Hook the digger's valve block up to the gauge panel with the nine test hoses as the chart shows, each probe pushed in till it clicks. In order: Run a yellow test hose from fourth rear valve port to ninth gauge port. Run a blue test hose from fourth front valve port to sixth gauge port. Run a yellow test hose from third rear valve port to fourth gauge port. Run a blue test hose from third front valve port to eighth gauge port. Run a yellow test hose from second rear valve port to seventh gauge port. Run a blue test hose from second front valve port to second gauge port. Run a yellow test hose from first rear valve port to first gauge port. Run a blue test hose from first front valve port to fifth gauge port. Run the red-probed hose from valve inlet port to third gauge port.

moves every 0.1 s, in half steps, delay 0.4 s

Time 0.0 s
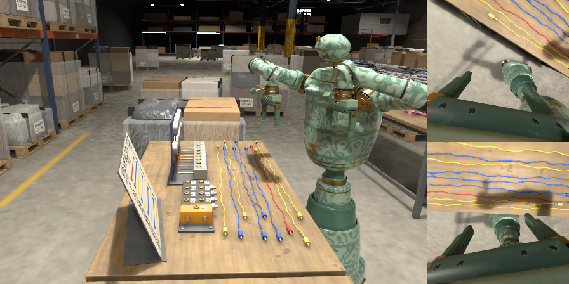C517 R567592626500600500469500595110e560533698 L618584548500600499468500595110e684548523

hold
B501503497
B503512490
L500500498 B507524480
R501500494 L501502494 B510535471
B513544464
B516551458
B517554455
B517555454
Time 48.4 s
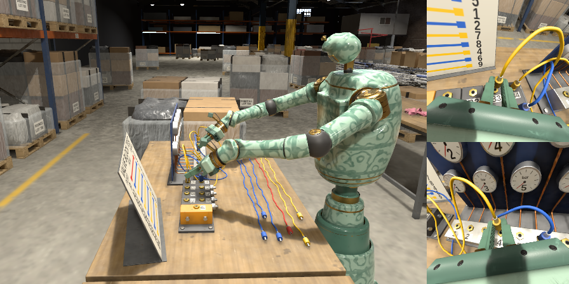C517 R483626643423556469463500593015e581590706 L476627547421556524529500596015e585582507

R502520500 L498520500
L502510500
R504504501 L504504499
R504500501 L506502499
R504502501
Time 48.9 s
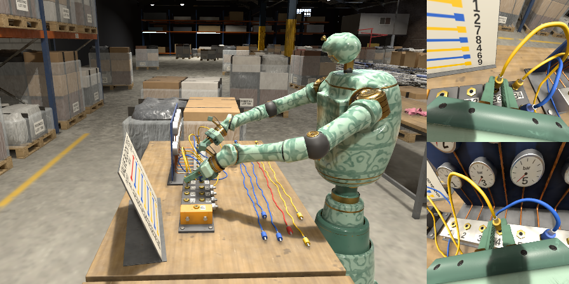C517 R483632643423556469463500593015e582592704 L475633547420556524528499596015e585585510

R502504500 L502504500
R502510500 L500508500
R502510500 L500508500
hold
hold
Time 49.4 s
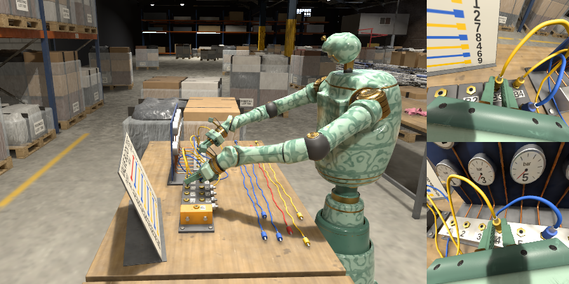C517 R483633643423555469463500593015e582593704 L475634547420556524528499596015e585586510

hold
hold
hold
hold
R502510500 L500512500
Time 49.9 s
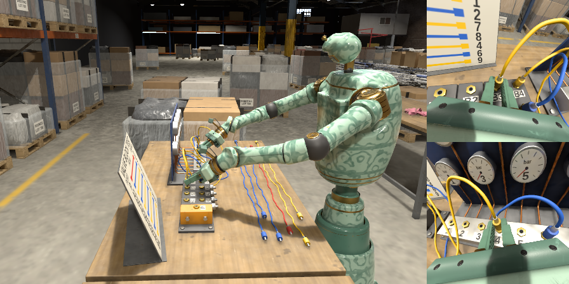C517 R483634643422555469463500593015e582594704 L475634547420555524528499596015e585586510

R502516500 L500518500
R502522500 L500522500
R502524500 L500524500
R502528500 L500530500
R502530500 L500534500
L500532500
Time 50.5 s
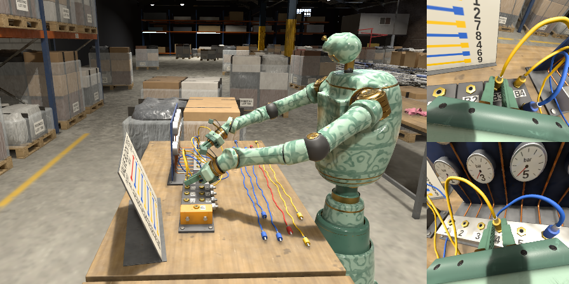C517 R483635643422554469463500593015e583595703 L475635547420555524528499596015e585587511

R500528500
hold
hold
hold
hold
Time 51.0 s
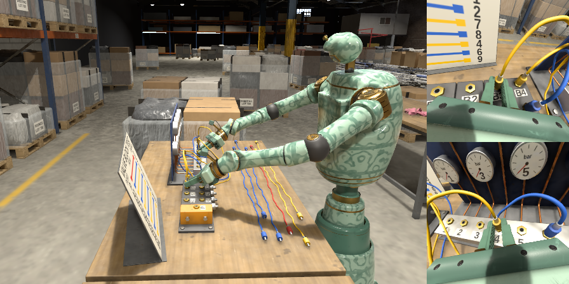C517 R483636643421553468463500593015e583596703 L475636547419553524528500596015e585588512

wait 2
R500514500 L500512500
R500502500e493484505 L500502500
R500500500 L500498500499500494500
R502498500502500498510 L500496500500500498510
R502498500502500498509 L500496500500500500509
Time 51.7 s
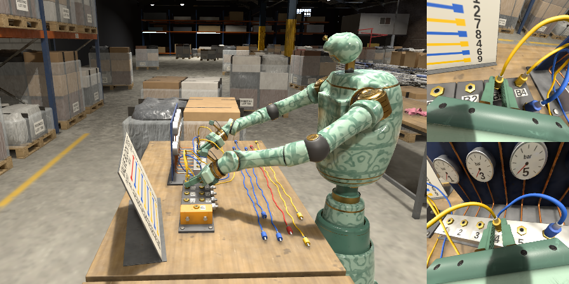C517 R483636643422554468463500593015e583596703 L475637547419554524528500596015e585588512

hold
R500500500500500500500 L502500500
R502498502 L504498499e499492496
R513486506 L515486495
R527472511 L529470490498500498500
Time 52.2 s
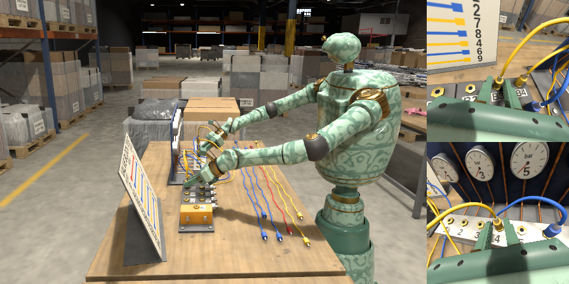C517 R483635643423556469463500593024e582593704 L475636547420556524528500596024e585587511

R538458517507494495500 L542456486493506493500
R543448524516488489500 L548444484486512489500
R544440528524484485500 L547440481478516484500
R542438528528482484500 L545440479474518481500
R536436530529480482500 L542436477473520479500
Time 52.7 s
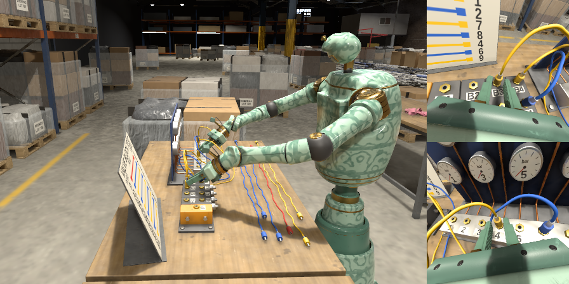C517 R488630645424557469461499592024e584591709 L480631545422558523529501596024e588583504

R531438535531478480500 L540436474473522479500
R531446545531478480500 L542446465473522477500
R533460555529480482500 L549458458473522477500
R539474562529480482500 L554472451473520479500
R541484565531480482500 L557482446473520479500
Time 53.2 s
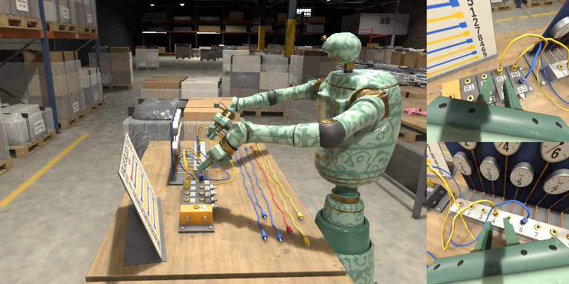C517 R498614652438574473446485583024e584575718 L491615539436574520545516588024e591569495

R542492567531480480500 L558492444473520479500
R542498567529480480500 L559498446473520479500
R540502570529480482500 L559504446471520477500
R542506569531480482500 L559506446471520477500
R542508567531480482500 L558508444473520479500
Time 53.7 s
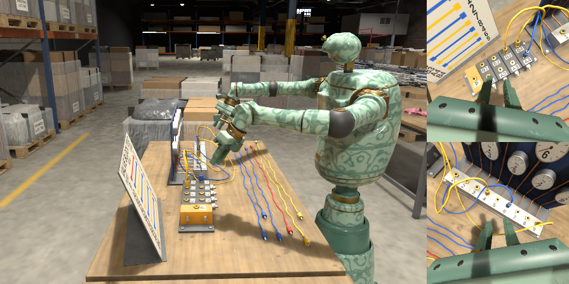C517 R508608668455588485429475566024e587565724 L505608526454588510563525573024e596561490

R541514565531480480500 L558514444473520479500
R539518566529480480500 L559520446473520477500
R539526566529480482500 L555526448471520477500e518492488
R538534560529480482500 L554532451471520479500
R535542556531480482500 L550540454473520479500
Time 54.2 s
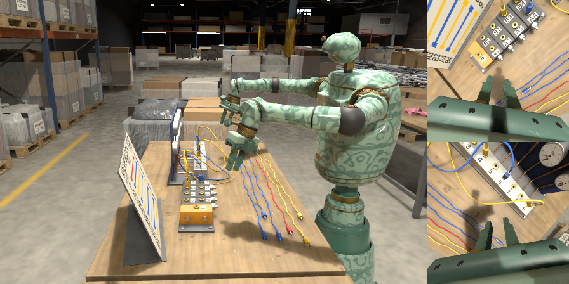C517 R519610685471596503415473545024e591562728 L520610512472596494580527554024e602558485

R530550549531480482500 L546550456473520479500
R527556544529480482500 L541556461473520479500
R523564536529482482500 L535564469473518479500
R521566533529482484500e487518486 L530566474473518479500
R517564523529480484500 L522566479473518479500
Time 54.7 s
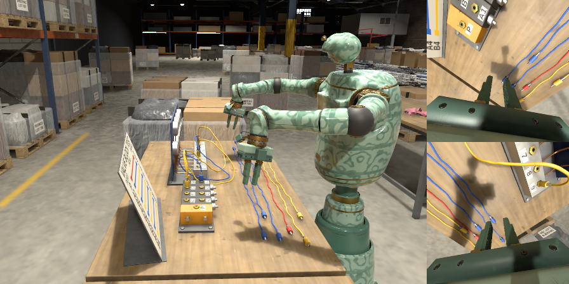C517 R528620700485596525404479521024e594563731 L533619499487596474592521532024e606559483

R511558516527480482500 L517562484473518479500
R508552511526482485500 L513554491476518482500
R505544507522486488500 L509544494481514485500
R505532505515490491500 L507532496488510490500
R505520503507494496500 L504522497493506495500
